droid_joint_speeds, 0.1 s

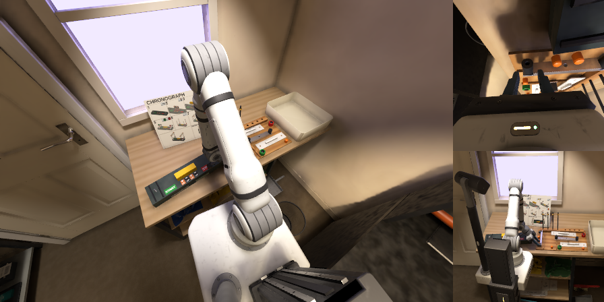R joints -5 40 141 -96 37 3, 397 -105 54, 9 -59 -80, 99 15 1, 38. Torso joints 554. Base. Head -23 54. Camera -8 122 776, 54 -23 -81, -39 -92 0

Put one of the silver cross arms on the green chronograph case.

[0.00, 0.01, 0.00, -0.01, 0.00, 0.01, 0.65, 0.000, 0.000, 0.000, 0.00, 0.00, 0.00]
